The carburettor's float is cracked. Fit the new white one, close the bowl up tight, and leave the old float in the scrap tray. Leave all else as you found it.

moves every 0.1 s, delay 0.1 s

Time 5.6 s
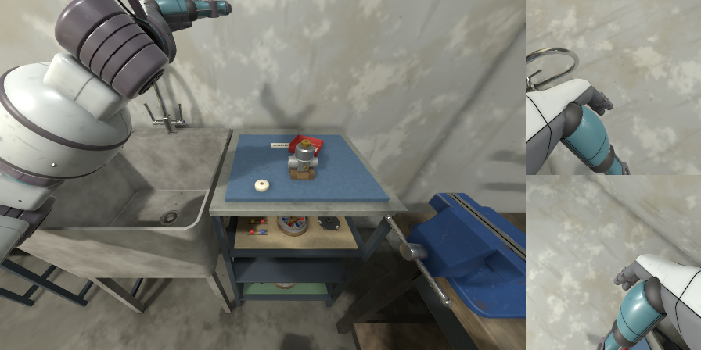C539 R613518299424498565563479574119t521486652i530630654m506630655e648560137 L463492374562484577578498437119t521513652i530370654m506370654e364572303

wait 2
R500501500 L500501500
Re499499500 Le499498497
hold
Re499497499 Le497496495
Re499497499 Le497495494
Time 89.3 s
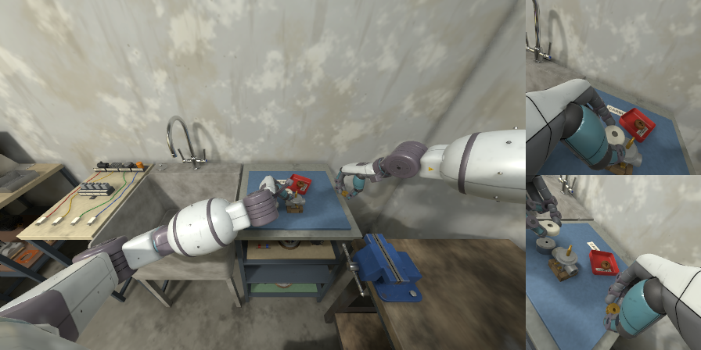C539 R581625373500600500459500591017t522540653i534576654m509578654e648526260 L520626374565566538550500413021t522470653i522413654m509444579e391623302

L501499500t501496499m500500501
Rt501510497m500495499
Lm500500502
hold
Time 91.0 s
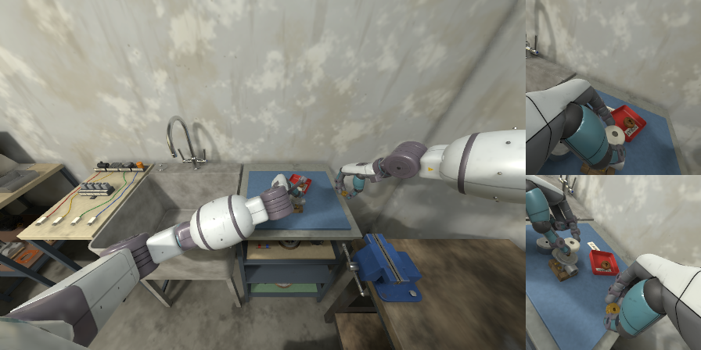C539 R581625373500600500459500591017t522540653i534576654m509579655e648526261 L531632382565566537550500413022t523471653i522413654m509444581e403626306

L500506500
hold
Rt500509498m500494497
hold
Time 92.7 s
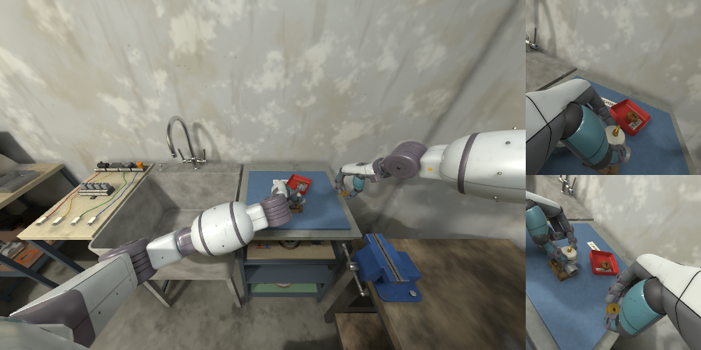C539 R581625373500600500459500591017t522540653i534576654m509579654e648526261 L531639382565566537550500413022t523471653i522413654m509444581e403628303

Lt500501500i500499500
L500501500499499500500
Lt500501500i500499500
L500499500t500501500i500499500
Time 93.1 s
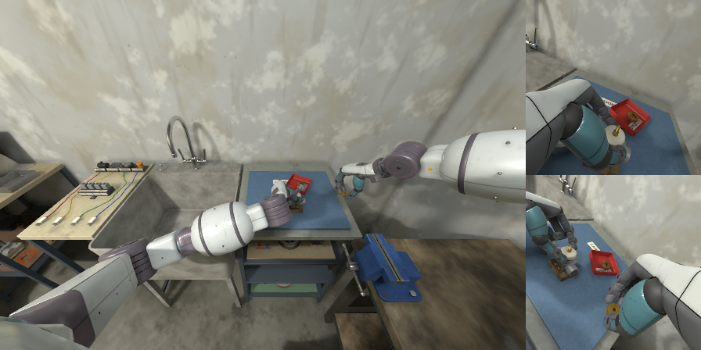C539 R581625373500600500459500591017t522540653i534576654m509579654e648526261 L531639382565566537550500413024t523472653i522411655m509444581e403628303

L496492498t500503500i499497500
L491484495t500507500i500494500m500501503
L483479493t499510500i499491500m500501507e483491501
L475480490500499499500t499511500i500490500m500501509e476490498
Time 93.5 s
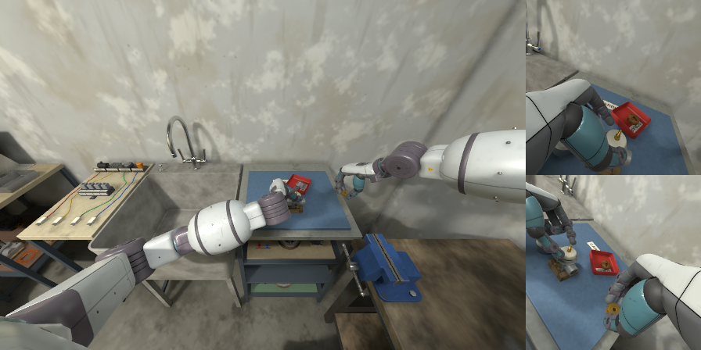C539 R581625373500600500459500591017t522540653i534576654m509579654e648526260 L528635381565566537550500413030t523476653i522407655m509445583e401627303

L465492490501497499500t499508500m500500507e469493488
L458507490501496499500m500500505e464496479
L454514490500495499500e461496475
L455516491500495499500e463494474
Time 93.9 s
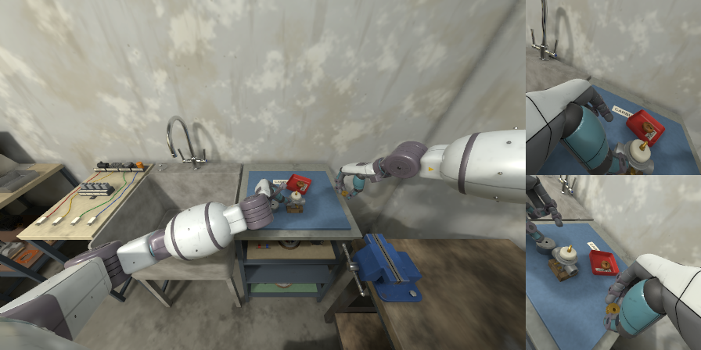C539 R581625372500600500459500591017t522540653i534576654m509579654e648526260 L510634376564565542555500417044t521486653i522398655m509446592e384623296

L462519494501495499500e469495476
L471522497501496499500e478497480
L488525500500497500500e492503488
L501520505e504507496
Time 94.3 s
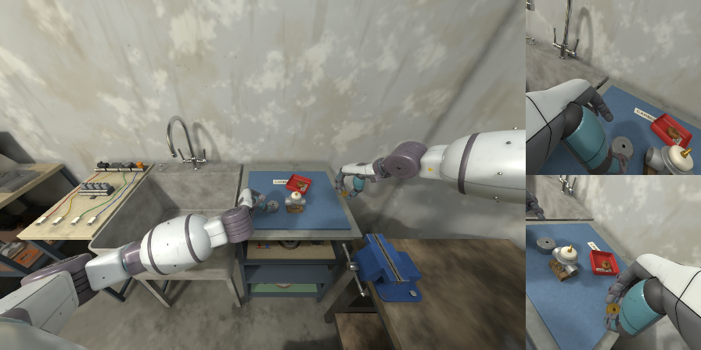C539 R581625372500600500459500591017t522540653i534576654m509579654e649526261 L497642374562563546560500420044t521486653i522398655m509446593e374622288

L505512504
hold
L500499500
hold
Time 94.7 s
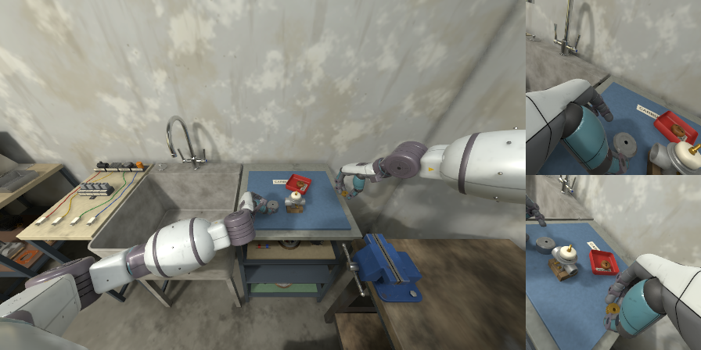C539 R580625372500600500459500591017t522540653i534576654m509579654e648526260 L498646375562564546560500420044t521486653i522398655m509446593e375624287

hold
hold
L505507503
L511513507
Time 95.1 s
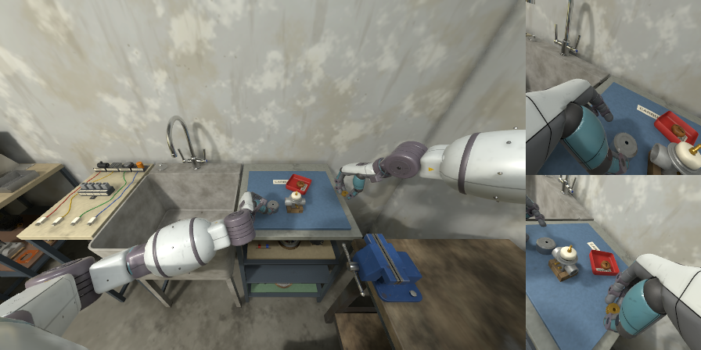C539 R581625372500600500459500591017t522540653i534576654m509579654e648526260 L499647376562564546560500420044t521486653i522398655m509446593e376625287

L514518509
L515519511
L513516509e514507504
L509511506e509503504
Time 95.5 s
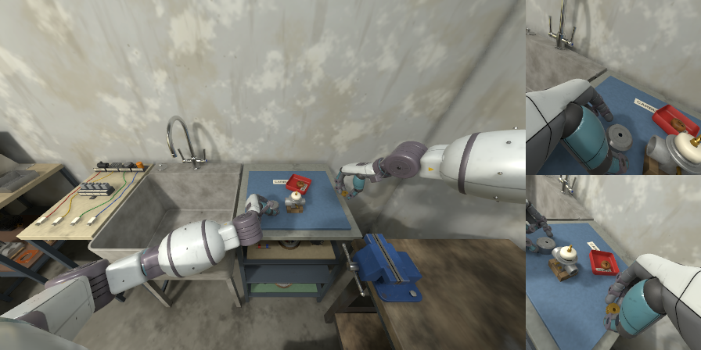C539 R580625372500600500459500591017t522540653i534576654m509579654e648526260 L505655380562564546560500420044t521486653i522398655m509446593e383629288

L504505503
hold
hold
hold
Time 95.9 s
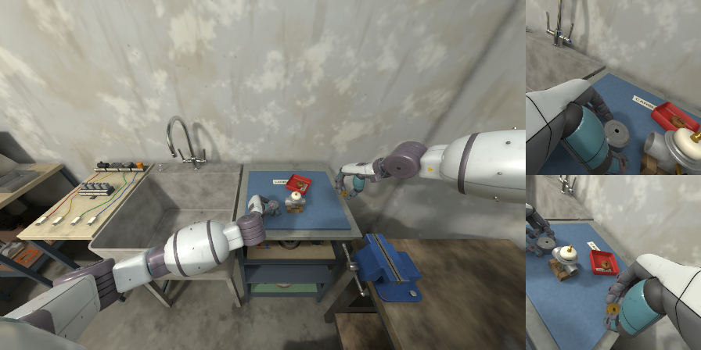C539 R581625373500600500459500591017t522540653i534576654m509579654e648526261 L506656381562564546560500420044t521486653i522398655m509446593e385630289

hold
Lt500495500i500503500
Lt500494500i500505500
hold
Lt500496500i500505500
Lt500496500i500505500
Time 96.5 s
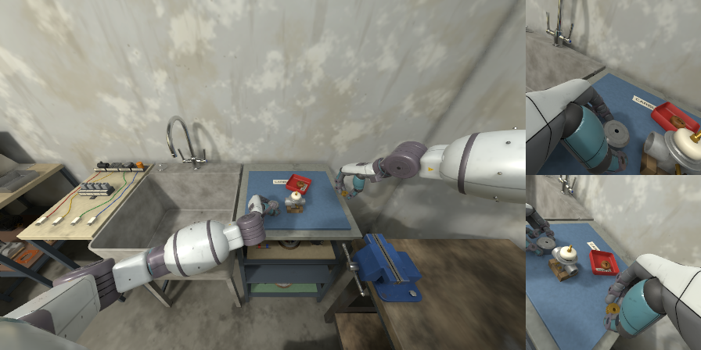C539 R581625373500600500459500591017t522540653i534576654m509579654e648526261 L506656381562564546560500420036t521481653i522403655m509446593e384630289

Li500505500
Lt500496500i500505500
Lt500498500i500503500
Lt501491499i501509499m500500497
Lt501485497i502515497m500501496
L500496500t501484497i502516497
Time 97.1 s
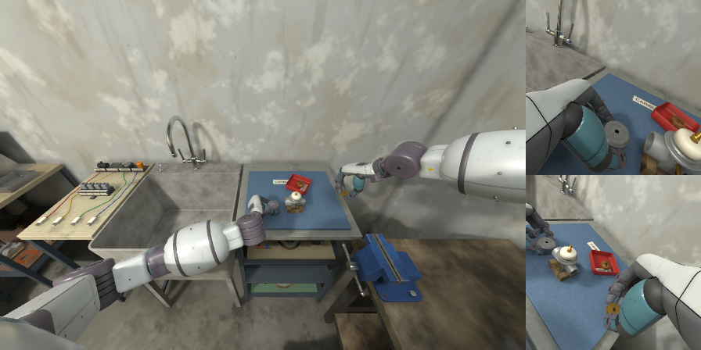C539 R581625373500600500459500591017t522540653i534576654m509579654e648526261 L506656381562564546560500420031t521478653i522407655m509446591e384629289

L500487500t501482497i502518497m500500496
L500479500m500500496
L501475500500501500500m500500496e499492509
L506471501500502500500m500500496e501490513
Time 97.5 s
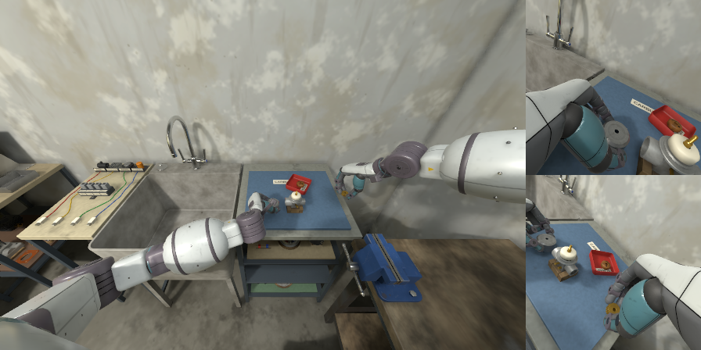C539 R581625373500600500459500591017t522540653i534576654m509579654e648526260 L506650381562564546560500420030t521477653i522408655m509446586e384628291

L513465503500504500500e505490518
L518462504500506500500m500500496e509489521
L520461504500507500500e511488521
L518464504500506500500e511488519
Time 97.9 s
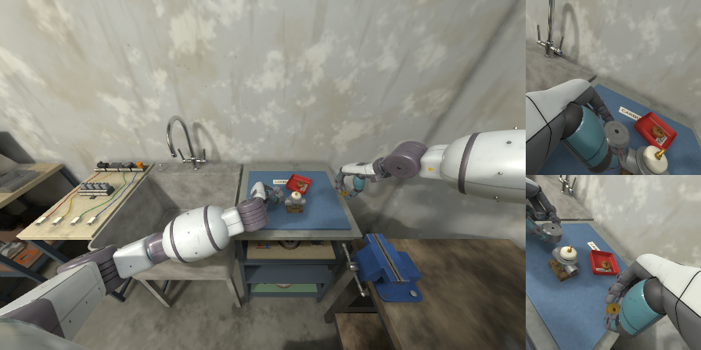C539 R580625372500600500459500591017t522540653i534576654m509579654e648526260 L511636381564564543556500417030t521477653i522408655m509446582e386624297

L513474503500504500500m500498498e508491515
L508485501500503500500
L504491501
hold
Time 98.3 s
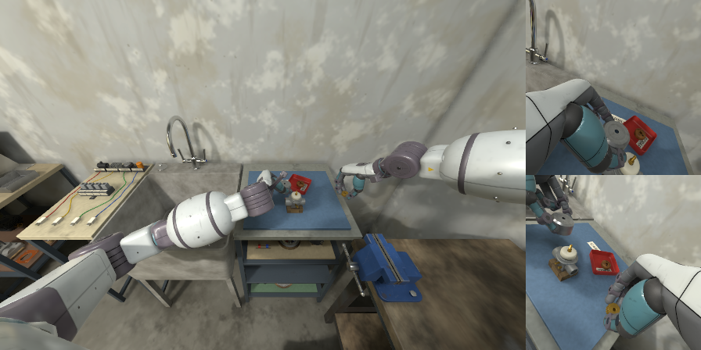C539 R580625372500600500459500591017t522540653i534576654m509579654e648526260 L517625383567564538550500413030t521477653i522408655m509445579e390620303

hold
hold
hold
L511500499
L521501499
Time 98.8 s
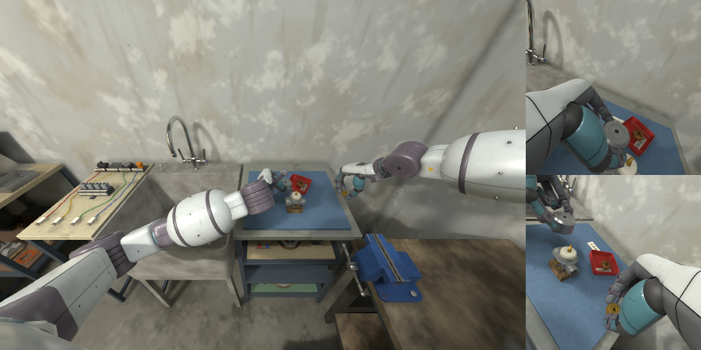C539 R581625372500600500459500591017t522540653i534576654m509579654e648526260 L518624383567564538550500413030t521477653i522408655m509444579e392621304

L528502499e527507508
L528503499e526506508
L520507499e518506504
L509513499
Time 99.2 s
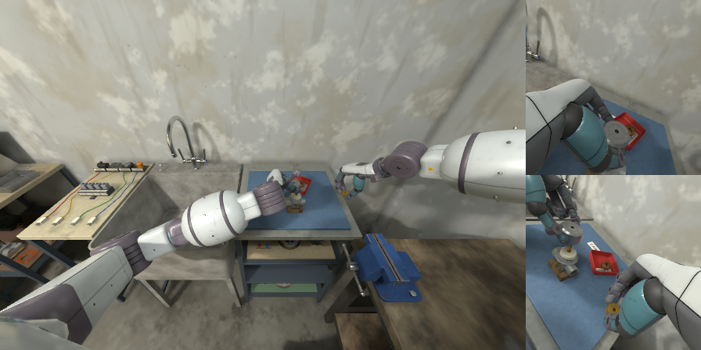C539 R581625373500600500459500591017t522540653i534576654m509579654e648526260 L528625383567564538550500413030t521477653i522408655m509444579e400623307

L502513500
L500512499
L500513499
L500513500
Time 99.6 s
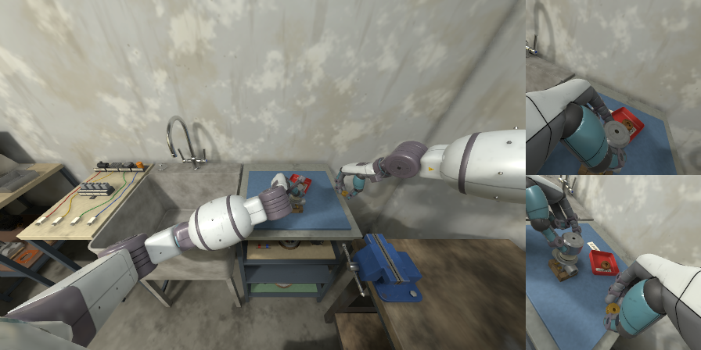C539 R581625372500600500459500591017t522540653i534576654m509579654e649526260 L531631382567564538550500413030t521477653i522408655m509444579e402626305

L500512500e498501497
L500510500
L500506500
hold
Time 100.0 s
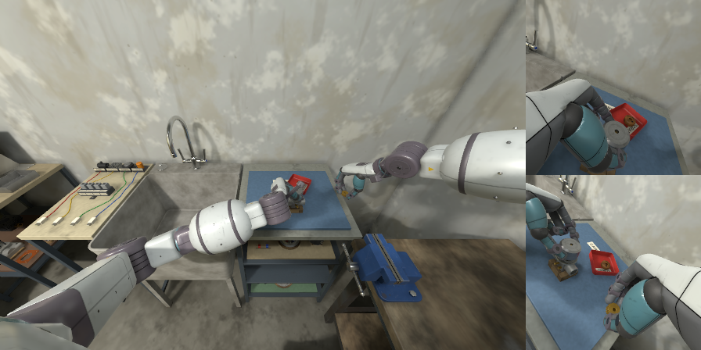C539 R581625373500600500459500591017t522540653i534576654m509579654e648526260 L531636382567564538550500413030t521477653i522408655m509444579e402627303

hold
hold
L500503500
L500506500
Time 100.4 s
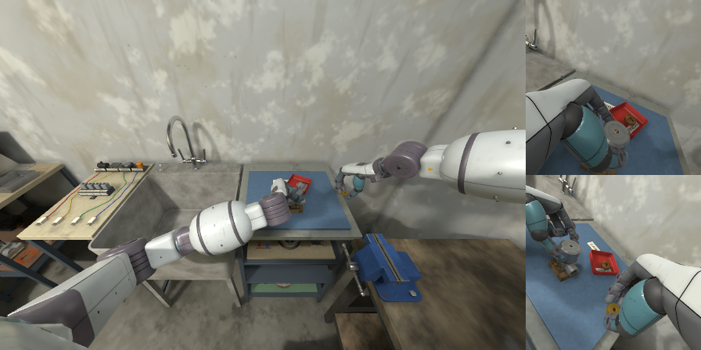C539 R581625373500600500459500591017t522540653i534576654m509579654e648526261 L531637382567564538550500413030t521477653i522408655m509444579e402628303

L500506500
L500504500
hold
hold
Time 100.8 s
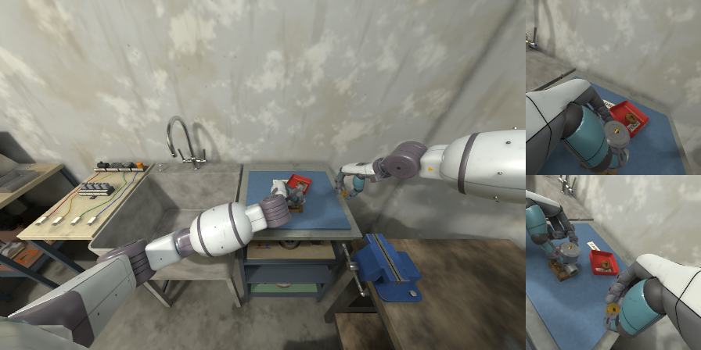C539 R581625373500600500459500591017t522540653i534576654m509579654e648526260 L531638382567564538550500413030t521477653i522408655m509444579e402628302

L499501500
Lt503483497i502517497
hold
L500500500
Lt500491499i501509499
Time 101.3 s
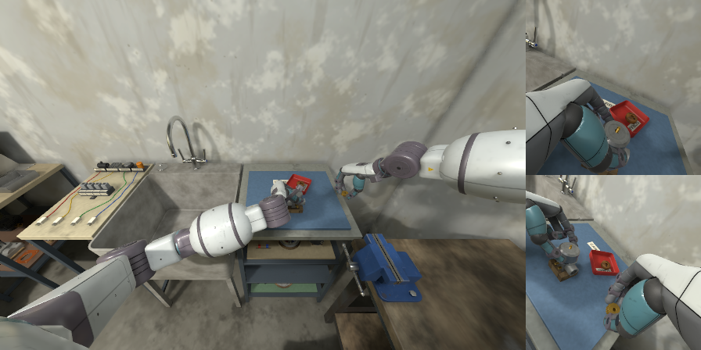C539 R581625373500600500459500591017t522540653i534576654m509579654e648526261 L531639382567564538550500413030t522477653i522408655m509444579e402628302

Lt499500500i500501500
R495499501 Lt499501500i500499500
R486499503
R476499505 Lt500501500i500499500
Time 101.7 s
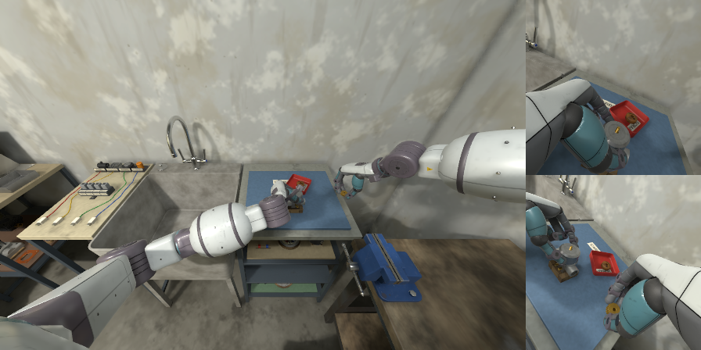C539 R578625373500600500459500591017t522540653i534576654m509579654e647526262 L531639382567564538550500413033t521479653i521406655m509444579e402628302

R466499507 L500500500499499500500
R458498509e482495526 L497496499t500505500i500495500m500500501
R454498510e478494529 L493489497500501500500t500508500i500491500m500501506
R452497510e477496529 L487481494501501500500t500506500m500502509
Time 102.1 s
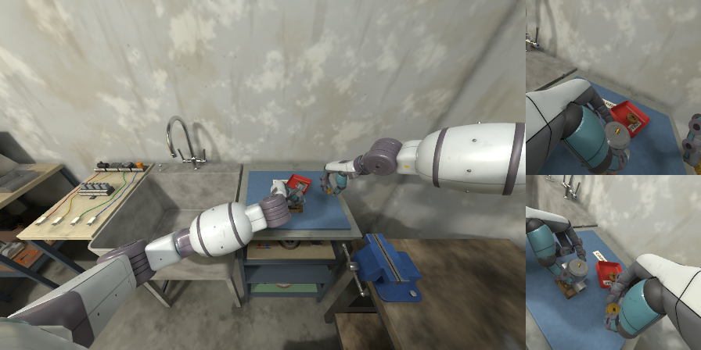C539 R561625376500600500459500591017t522540653i534576654m509579654e640524273 L529637381567564538550499413040t521483653i521401655m509445581e400628302

R451496510e475499530 L481474491i500496500m500502509
R454499509e476501528 L471477491500498499500m500500507e475488498
R459498508e477500524 L463479494501496498500m500499505e468487493
R467498506 L456484496501495498500e464488487
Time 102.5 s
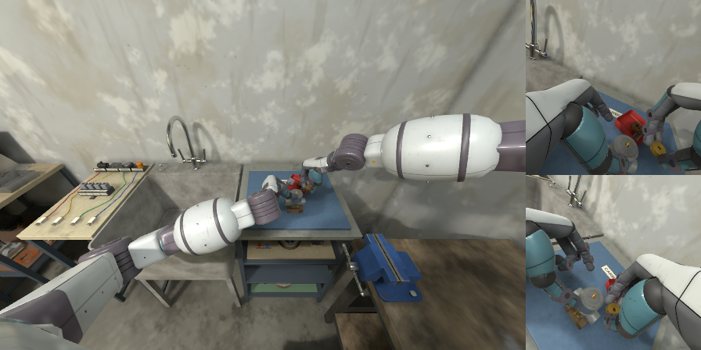C539 R541623381500600500459500591017t522540653i534576654m509579654e629524285 L518626378566562541553500415045t521487653i521397655m509446591e390623301

R477499504 L454489496501495499500e463488483
R486499502 L453490497501494498500e462486482
R494498502 L454490497501494498500e462484481
R498500500 L456492497501494498500e464483481
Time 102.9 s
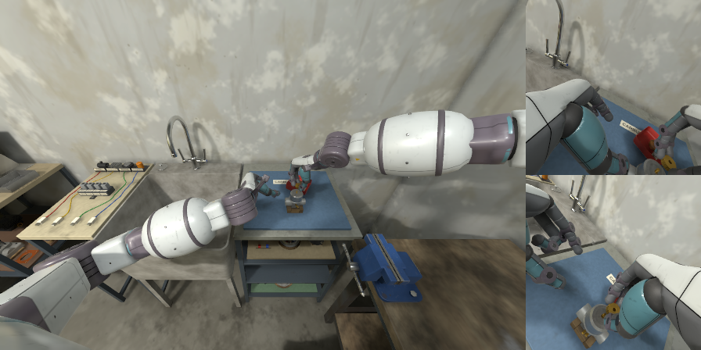C539 R534623382500600500459500591017t522540653i534576654m509579654e626524289 L499622377565560547559500419045t521487653i521397655m509445592e378618295

L458492498502495498500e467482481
R500500500 L464493498501495499500e471483484
L471495498500496499500
L482496500
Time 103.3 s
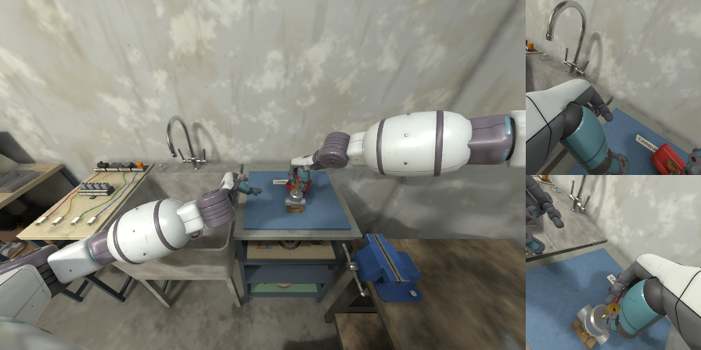C539 R534623382500600500459500591017t522540653i534576654m509579654e625524289 L482618376563557553565499424045t521487653i521397655m509445592e363611287

L493500500500499500500
hold
hold
hold
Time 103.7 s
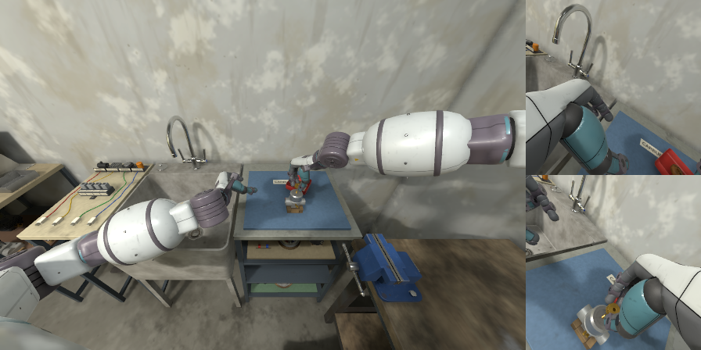C539 R534623382500600500459500591017t522540653i534576654m509579654e625524289 L479618376562557554566499425045t521487653i521397655m509445592e359608285

R500504499
R499508499
R499509499
R500507500
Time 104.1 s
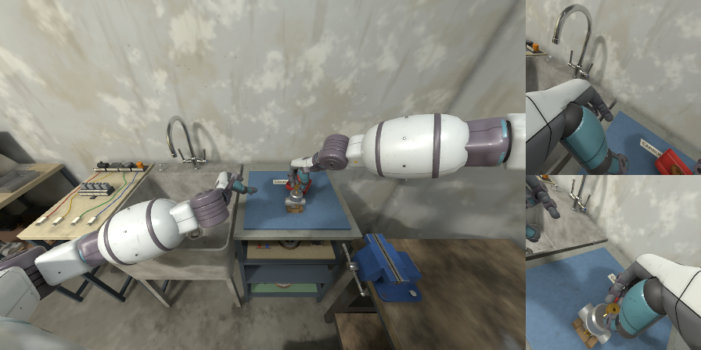C539 R534625382500600500459500591017t522540653i534576654m509579654e625525289 L479618376562557554566499425045t521487653i521397655m509445592e359608285

R500505500
R500504500
R500503500
R500503500
